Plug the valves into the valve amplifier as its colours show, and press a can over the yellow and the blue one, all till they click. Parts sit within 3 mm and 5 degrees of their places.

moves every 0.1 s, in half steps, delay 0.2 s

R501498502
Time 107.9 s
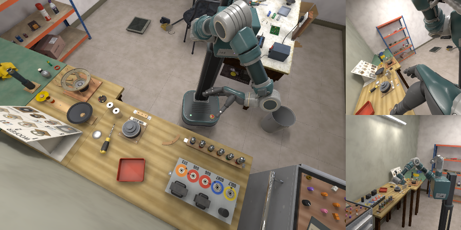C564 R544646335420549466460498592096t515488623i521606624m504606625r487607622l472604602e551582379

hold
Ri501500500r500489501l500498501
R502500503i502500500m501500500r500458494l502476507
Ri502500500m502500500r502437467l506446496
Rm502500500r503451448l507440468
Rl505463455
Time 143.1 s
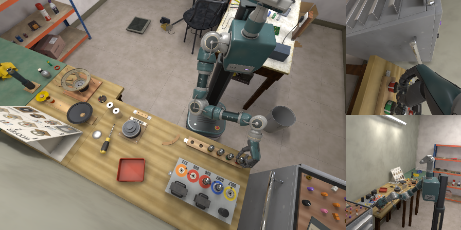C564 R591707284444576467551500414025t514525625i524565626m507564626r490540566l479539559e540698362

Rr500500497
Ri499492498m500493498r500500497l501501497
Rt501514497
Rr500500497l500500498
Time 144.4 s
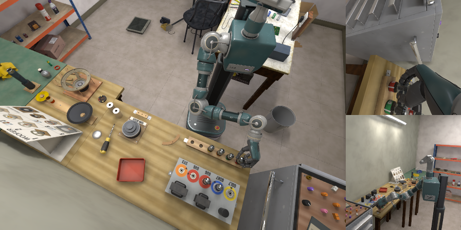C564 R591707285444576467551500414023t515527624i524565626m506564626r490541557l478541551e540698362

R500460503500476500500
R491452502500468500500
R482452499500464500500
R466460496500460500500
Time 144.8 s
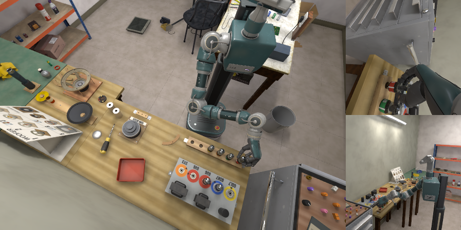C564 R591700285449576460562500422023t515527624i524565626m506564626r490542556l478542551e534695361

R450472491500460500500
R433484486500460500500
R425490483500460500500
R420494482500460500500
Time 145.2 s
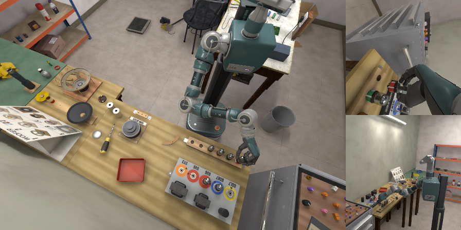C564 R583693283462576447582501442023t515527624i524565626m506564626r490542556l478542551e518691363

R420494482500460500500
R420496482500460500500
R421496481502460499500
R418496480502460499500
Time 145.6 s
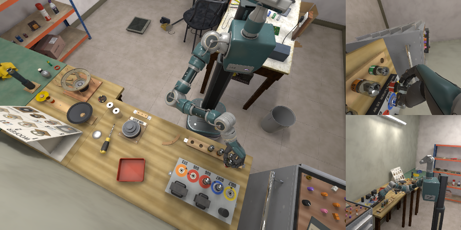C564 R566692278478575438595501468023t515527625i524565626m506564626r490542556l478542551e500684370

R418494480499460498500
R420494479499458498500
R421494481500458500500
R423496479500460500500
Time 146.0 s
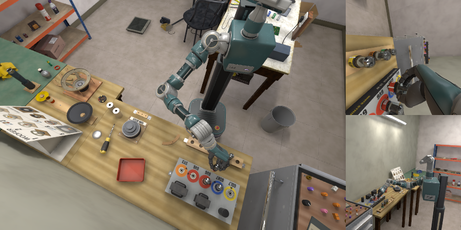C564 R549691274498576435600500497023t515527625i524565626m506564626r490542556l478542551e492677372

R426498480498460501500
R435502482498460501500
R449506487498460501500
R468512492500466500500
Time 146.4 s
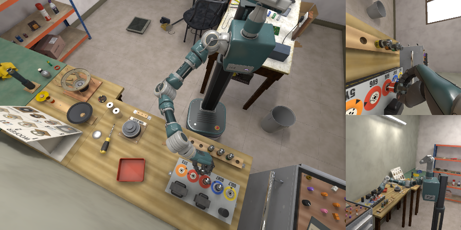C564 R533691269517576437597500526023t515527625i524565626m506564626r490542556l478542551e493671367

R483514495501472502500
R493512498500480503500
R498508501498488501500
hold
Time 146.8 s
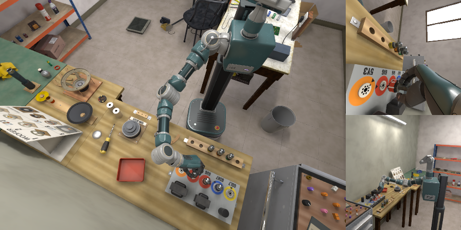C564 R527694267532576443588500548023t515527625i524565626m506564626r490542556l478542551e498667360

hold
R504500502501500502500
hold
hold
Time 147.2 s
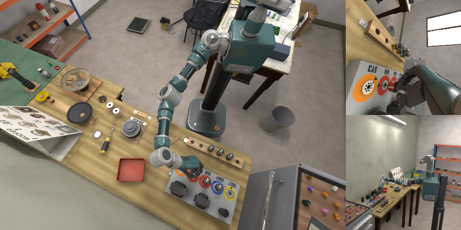C564 R527695267533575443586500551023t515527625i524565626m506564626r490542556l478542551e499666359

hold
R501502502501502502500
R504506499504504502500
R506510498507504502500
R504508499
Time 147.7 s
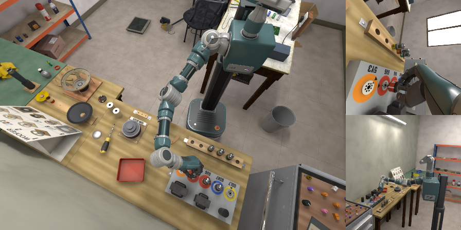C564 R527695267532576444586500550023t515527625i524565626m506564626r490542556l478542551e499666359

R504508502
R502508503
R502508503
R501508502
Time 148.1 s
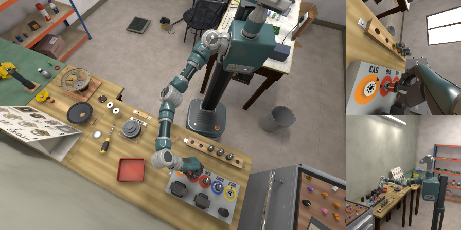C564 R528698267531578446587499549023t515527625i524565626m506564626r490542556l478542551e500667358

R504510502t501514496i498491497r499501500
R504510502
R502508503
R501504502
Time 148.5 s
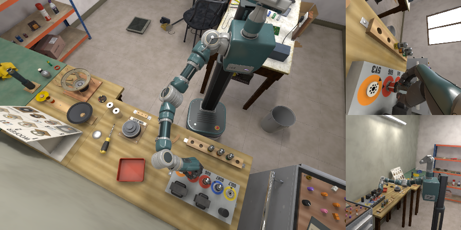C564 R528700267531578446587499549023t514526624i524565626m506564626r490543556l478542551e500667358

hold
hold
Rt502516496
R502506503t503526492i499487496m500489496l501500501
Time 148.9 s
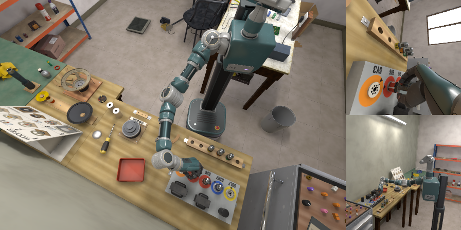C564 R528701267531578446587499549023t514526624i523565625m506563626r490543556l478542551e501667358

R502510503t504534487i498482494m499485493
R501514502
R501518502t506534487m499484493
R501520502i498482493
R501524502
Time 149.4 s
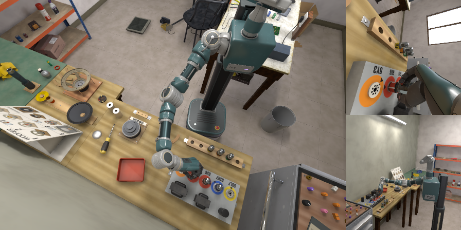C564 R528701267532577445587499549021t512528624i523564625m505563625r490543556l478542551e501668358

R501526502
R501530502
R501530502t507534486i497483494l500500499
hold
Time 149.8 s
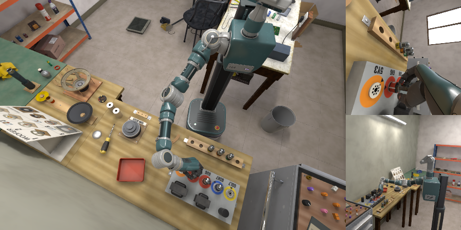C564 R528701267532577445587499549021t511527624i524564625m505563625r490543556l478542551e501668358

hold
R501514502
R501506502t508528490i498486496m501487494
R501498502t507524492i499488497m501489495
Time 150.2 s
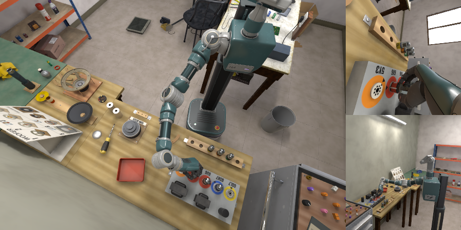C564 R528702267532577445587499549020t510528624i523564625m505563625r490543556l478542551e501668358

R502492503t506521494i499489497m501490496
R502492503t505519494i498490497m500491496
Rt504518495
Rt503516496i498491498m500492497
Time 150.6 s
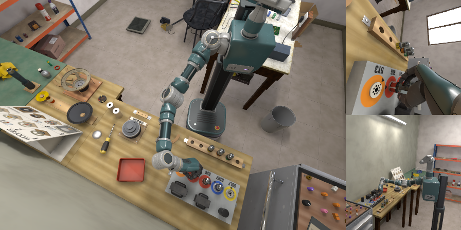C564 R528702267531578446587499549021t512527624i525564625m506563625r490543556l478542551e501668358

hold
Rt502512497i499493498m500495498
R502498503t501504499i499498499m499498499
R502500503t500499500i500501500m499500500
R502498503t500499500i500501500m500501500
R502494503t500499500i500502500m500502500
R502486503t500498500i500502500m500503500
R502476503500502500500t501496500i500505500m500506500r500499501l500499501
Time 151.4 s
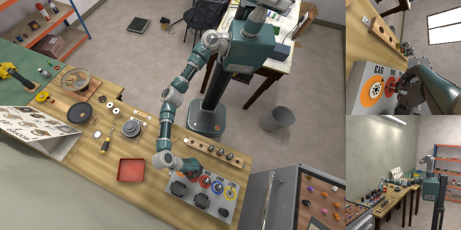C564 R528702267531578446587499549026t512525624i524566626m506565626r490543556l478542551e501668358

R502460503500504500500t502497500i499503500r500500503l501497503e488482501
R502444503500506500500t502500500m500502500r500500504l500499504
R507432509498506501500t502498500i500503500m500504500r500499503l500499503
R514432517498506501500i500503500r501497504l501499505
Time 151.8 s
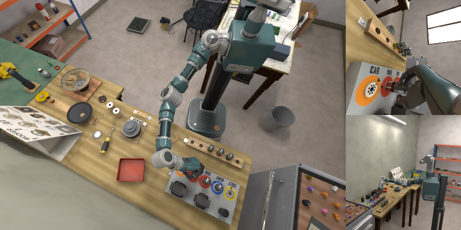C564 R528695267530578445588500548034t513522624i524571626m506570626r490542558l478540553e498665359

R526450533499506498500t501498500r500498504l501499504
R540474550499506498500r500499505l501500504
R554502569499506498500r500500502
R564518582499506498500r500500502
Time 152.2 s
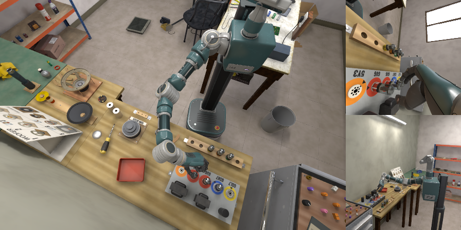C564 R531684271528577443590500543038t515520624i524573626m506574626r490540563l479539558e493667364

R569530588499506498500e469540570
R571530590499506498500
R564534582500506500500
R556536571500506500500
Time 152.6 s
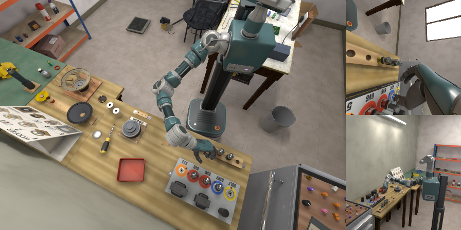C564 R544687288525577441592500539039t515520624i524573626m506574626r490540566l479539560e486675379

R542534551499504498500
R529530533499502498500
R515522519500502500500
R506516508500502500500
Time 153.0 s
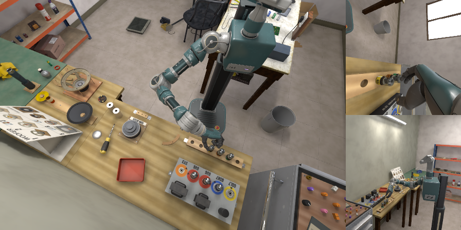C564 R554695301523576439594500535039t515520624i524573626m506574626r490540566l479539560e485679387

hold
hold
hold
R501506502
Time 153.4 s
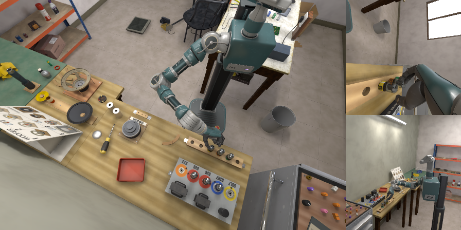C564 R555698302522576439594500534039t515520624i524573626m506574626r490540566l479539560e484680389

R498516501
R498528501
R500536500
R500534500
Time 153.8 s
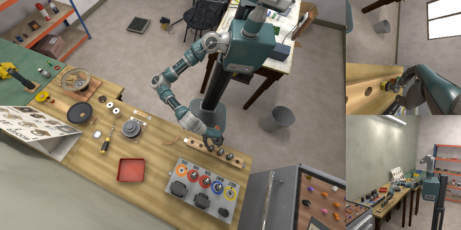C564 R554701302522576439594500534039t515520624i524573626m506574626r490540566l479539560e485681390

R501524502t500503500i500496500m500496499
R501514502t500505500i500494500m500494499
R502510503i500494500m500494500
Rt500504500i500494500m500495500
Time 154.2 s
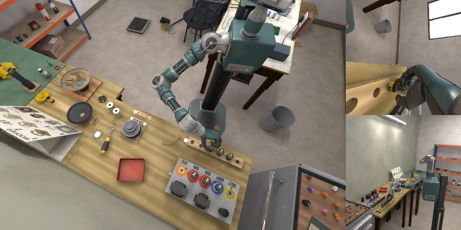C564 R554706302522576439594500534033t515523624i524570626m506570625r490540566l479539560e485683391

R503502500t500504500i500494500m500495500
Rt500504500i500494500m500495500
Rt500499500i500499500m500495500
Rt500501500i500497499m500499500
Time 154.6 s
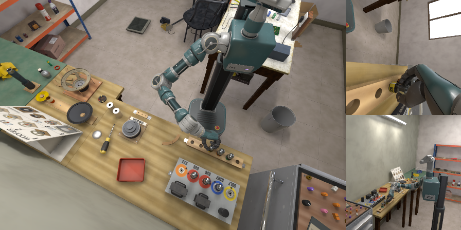C564 R554707302522576439594500534023t515526625i524564626m506564625r490540566l479539560e486684391

Rt501507499i499495499m500499499r500500499
Rt501513497i499494498m500497498r500500497l500500497
Rt502516496i499493498m500495498l501500497
Ri499492498r500500497
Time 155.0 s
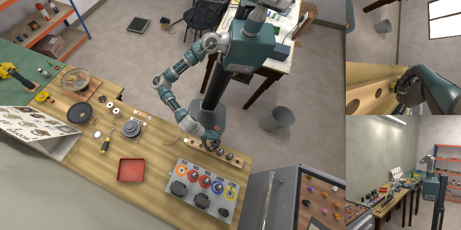C564 R554707302522576439594500534022t515526625i524563626m506563625r490540565l479539559e486684391

Ri499491498m500494498r500500497l501501497
R502498503
R502490503r500500497l500500498
R503482500500504500500r500501497l500500498
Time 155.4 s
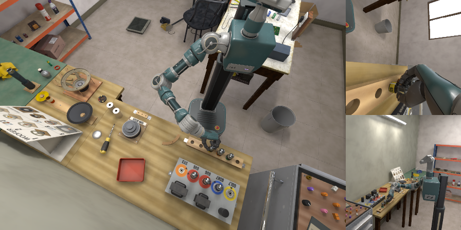C564 R554707302522576439594500534021t515527624i524563626m506563625r490540561l479540555e486684391

R503468498500508500500
R507458492500510500500r500501498l500501498
R511450479498514501500
R517452461498518501500
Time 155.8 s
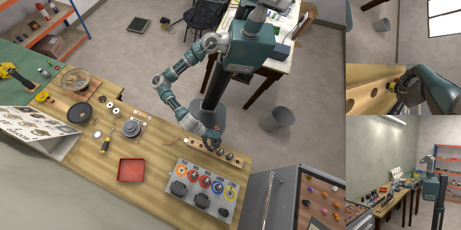C564 R554701301519576438596500530021t515527624i524563626m506563625r490541558l479540553e485682390

R526460439500520500500r499501499l500501499
R529472421500520500500
R535484406500520500500
R538490396500520500500r500501499
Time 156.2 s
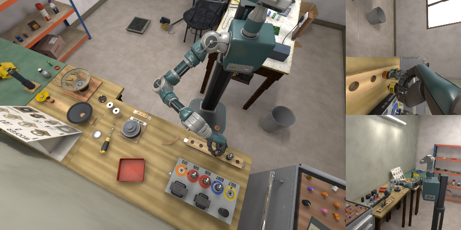C564 R558693289510576436599500516021t515527624i524563626m506563625r490542557l478542551e490680379

R540494392498520501500
R538494393498522501500
R538496399498522501500
R534498407497520500500
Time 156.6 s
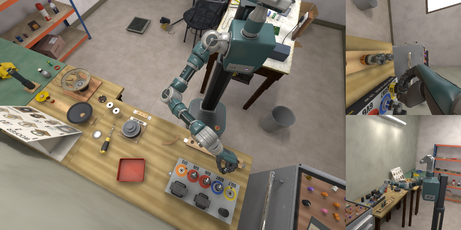C564 R565692266501576436600500501021t515527624i524563626m506563625r490542556l478542551e504678362

R529504424497518500500
R523508441498516501500
R514514463498514501500
R510514480499510498500
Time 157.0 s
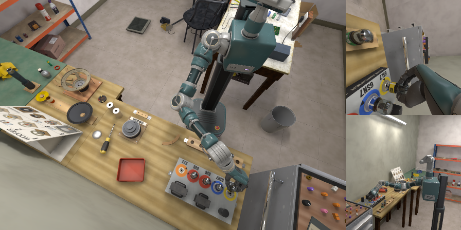C564 R571693249492576436599500488021t515527624i524563626m506563625r490542556l478542551e516674352

R505512493499506498500
R502508499498504501500
hold
hold
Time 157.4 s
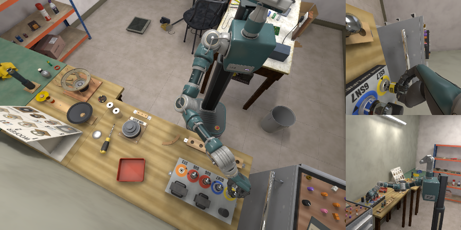C564 R572695246489576436599500483021t515527624i524563626m506563625r490542556l478542551e519675351

hold
R504500502502502499500
R504502502503506498500
R505504503503510498500
R505506503503512498500
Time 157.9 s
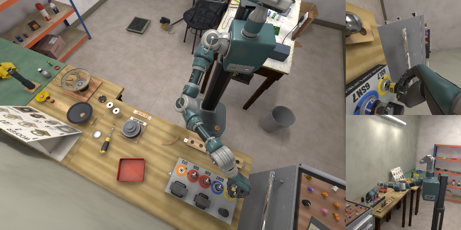C564 R572696246488576436598500481021t515527624i524563626m506563625r490542556l478542551e519675351

R505506503503508498500
R504508502
R501510502
R501510502
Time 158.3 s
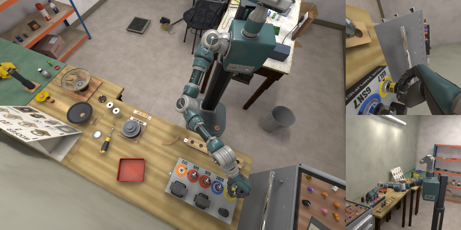C564 R572697247486578439597498475021t515527624i524563626m506563625r490542556l478542551e520676351

R502508503
R502508503
R502510503
R501510502
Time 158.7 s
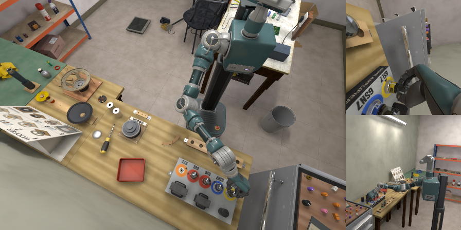C564 R572699247486578439597498475021t515527624i524563626m506563625r490542556l478542551e520677352

R503508500
hold
R501506502t504514497i498491497r500501500
R501500502
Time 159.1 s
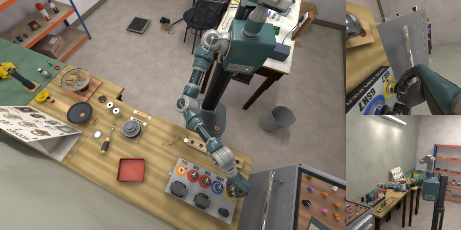C564 R572700247486578439597498475021t514527624i524562626m506563625r490542556l478542551e520678352

hold
hold
hold
hold
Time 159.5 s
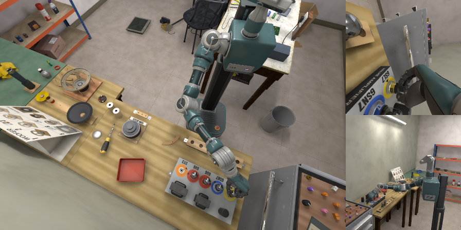C564 R572700247486578439597498475021t515526625i524562626m506562625r490543556l478542551e520677352

hold
R501502502t504521494i498489496m499492497
R501506502t505532488i497484494m499487494
R501510502t506535486i497482493m499486494
R501514502t506535485i497481492m500485493
R501516502i497481493
R501520502501502502500
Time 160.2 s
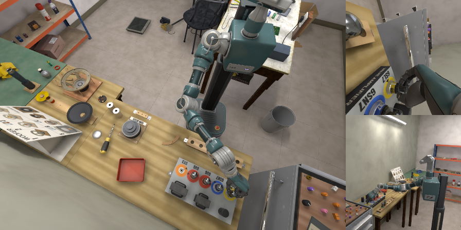C564 R572701247486578439597498475019t514528624i523562626m505562625r490543556l478542551e520678352

R500524500
R500528500
R498532501
R498534501t506534486m499484493
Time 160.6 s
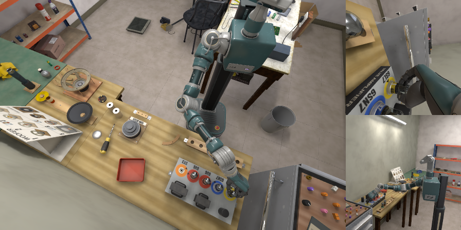C564 R572701247485577438597498475019t513528624i523562626m507562625r490543556l478542551e521678352

R497536500
hold
hold
R499522498
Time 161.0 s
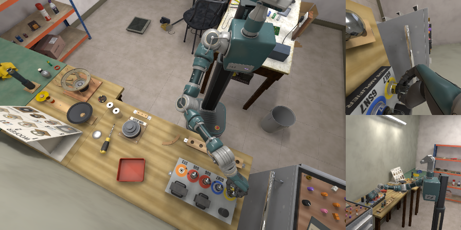C564 R572702247486577438597497474019t511527624i522561625m507562625r490543556l478542551e521679352

R497512500t507529490i499485494m499487494
R499502498t506525492i499487495m499489495
R499492498t505522494i499488496m499490496
R500492500t504520495i499489497m499491497
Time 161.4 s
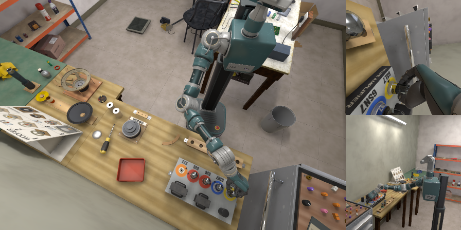C564 R572701247485577439597498474019t512527624i523561625m507562625r490543556l478542551e520678352

Rt503519495m499492497
Rt501518495i498490497m499493497
Rt501517496m500493497
Rt500513497i498492498m500495498
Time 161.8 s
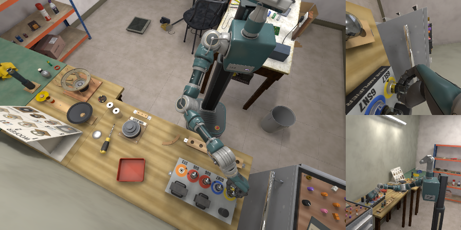C564 R572701247485578439597499474021t514527625i524562626m506563625r490543556l478542551e520678352

R500498500t500504499i500497499m500498499
R500500500t500499500i501500500m499500500
Rt500499500i500501500m500501500
R501496502t500498500i500502500m500502500
R501488502500496500500t500498500i500502500m500502500
R501476504500492500500t500496500i500506500m500505500r500499501l500499501
R500464513498486501500t501499500i499506499r500500503l500500503
R498456527498482501500t501501500i499502499m500502500r500499504l500499504
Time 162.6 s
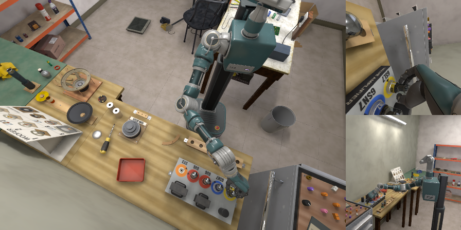C564 R572699247486578439597499476027t514524625i525566626m506566626r490543556l478542551e520677351

R494460551498478501500t501497500i499505500m500505500r500499503l501497504
R491472576500474500500t501495500i500505500m500506500r500497504l501498504
R488488598500470500500r500498504l501499504
R488496611500470500500t500498500i500502500
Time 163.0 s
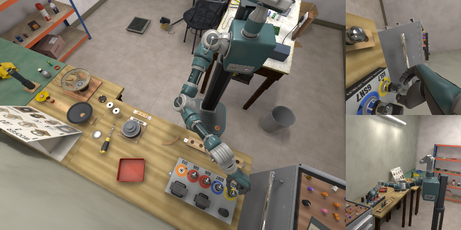C564 R571692254494577437599499490035t515522625i524572626m506571626r490541561l478539556e512676355

R488500617500470500500r500500502
R489502615500472500500r500500502
R490506610500472500500
R491510599501472502500
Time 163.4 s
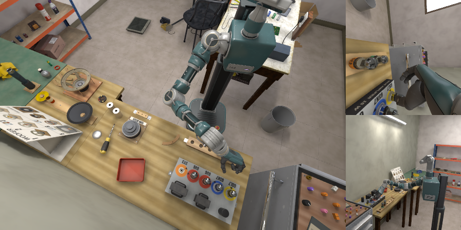C564 R568690277508577436599499511042t515518625i524575626m506575626r490540565l479539559e499681368

R491516573501476502500
R494522548500480500500
R499522524500486500500
R503516510500492500500
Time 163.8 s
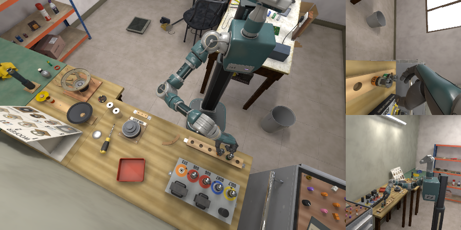C564 R566693295518577438596500529042t515518625i524575626m506575626r490540566l479539559e492682378

R504508502
hold
hold
hold
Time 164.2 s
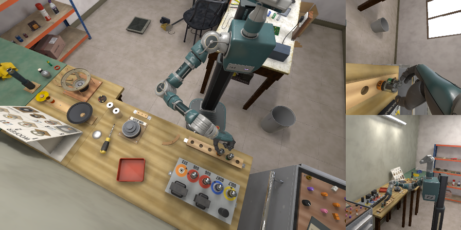C564 R567696296522576439594500534042t515518625i524575626m506575626r490540566l479539559e492683379

R501508502
R500518500501498502500
R502534499
R503542500
R501540502
